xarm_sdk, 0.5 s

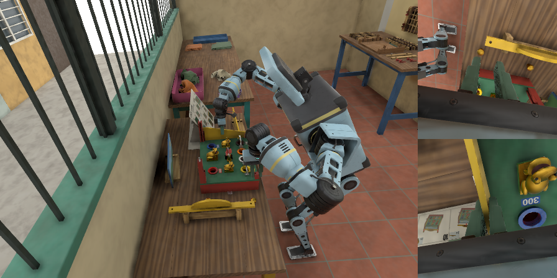R 512 -253 134, -1 -1 -100, 1 100 -1, 8. L 400 331 301, 0 0 -100, 100 0 0, 22. Base. Camera 565 1115 1065, 2 -81 -58, -100 3 -8
right.set_servo_cartesian([511.8, -252.5, 134.1, -179.7, -0.4, 179.7])
right.set_gripper_position(58)
left.set_servo_cartesian([400.0, 331.1, 301.2, -179.7, 0.0, 89.9])
left.set_gripper_position(173)
base.move(0.0, 0.0, 0.0)

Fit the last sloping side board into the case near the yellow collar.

right.set_servo_cartesian([510.9, -252.6, 135.9, -179.7, -0.4, 179.7])
right.set_gripper_position(174)
left.set_servo_cartesian([400.2, 331.1, 301.3, -179.7, 0.0, 89.9])
base.move(0.0, -0.2, 0.0)
